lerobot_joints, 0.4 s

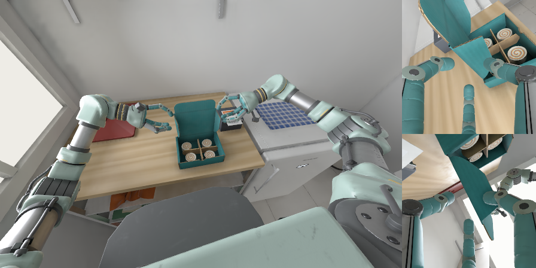R joints 62 60 -59 86 -70 83 54, 518 -233 1015, 6 89 -46, -47 43 77, 49, tips 0 -33 147, 28 16 146, -28 16 146. L joints 52 23 -34 89 127 -96 71, 532 6 1015, -6 -89 -46, -100 7 0, 49, tips 0 33 146, 28 -16 147, -28 -16 147. Torso joints 366. Base. Head -15 48. Camera 103 -22 1398, 64 -17 -75, -26 -97 0
{"right_j1.pos": 62.3, "right_j2.pos": 59.6, "right_j3.pos": -58.9, "right_j4.pos": 86.2, "right_j5.pos": -69.6, "right_j6.pos": 82.7, "right_j7.pos": 53.8, "right_grip.pos": 35, "right_thumb_x.pos": 0.0, "right_thumb_y.pos": -32.7, "right_thumb_z.pos": 146.6, "right_index_x.pos": 28.2, "right_index_y.pos": 15.9, "right_index_z.pos": 146.2, "right_middle_x.pos": -28.4, "right_middle_y.pos": 16.1, "right_middle_z.pos": 146.2, "left_j1.pos": 52.3, "left_j2.pos": 23.3, "left_j3.pos": -34.0, "left_j4.pos": 89.1, "left_j5.pos": 126.9, "left_j6.pos": -95.6, "left_j7.pos": 71.2, "left_grip.pos": 35, "left_thumb_x.pos": 0.0, "left_thumb_y.pos": 32.8, "left_thumb_z.pos": 146.5, "left_index_x.pos": 28.3, "left_index_y.pos": -16.3, "left_index_z.pos": 146.6, "left_middle_x.pos": -27.9, "left_middle_y.pos": -16.2, "left_middle_z.pos": 146.7, "t1.pos": 365.7, "forward.pos": 0.0, "left.pos": 0.0, "turn_left.pos": 0.0, "pan.pos": -15.0, "tilt.pos": 48.0}

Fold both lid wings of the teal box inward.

{"right_j1.pos": 63.0, "right_j2.pos": 58.5, "right_j3.pos": -60.3, "right_j4.pos": 88.7, "right_j5.pos": -69.2, "right_j6.pos": 78.7, "right_j7.pos": 57.6, "right_grip.pos": 35, "right_thumb_x.pos": 0.0, "right_thumb_y.pos": -32.6, "right_thumb_z.pos": 146.5, "right_index_x.pos": 28.3, "right_index_y.pos": 16.0, "right_index_z.pos": 146.2, "right_middle_x.pos": -28.5, "right_middle_y.pos": 16.2, "right_middle_z.pos": 146.2, "left_j1.pos": 52.1, "left_j2.pos": 20.6, "left_j3.pos": -33.9, "left_j4.pos": 89.5, "left_j5.pos": 124.1, "left_j6.pos": -95.2, "left_j7.pos": 72.8, "left_grip.pos": 35, "left_thumb_x.pos": 0.0, "left_thumb_y.pos": 33.5, "left_thumb_z.pos": 146.4, "left_index_x.pos": 28.6, "left_index_y.pos": -16.2, "left_index_z.pos": 146.6, "left_middle_x.pos": -28.2, "left_middle_y.pos": -16.3, "left_middle_z.pos": 146.8, "t1.pos": 365.5, "forward.pos": 0.0, "left.pos": 0.1, "turn_left.pos": 0.0, "pan.pos": -15.0, "tilt.pos": 48.0}
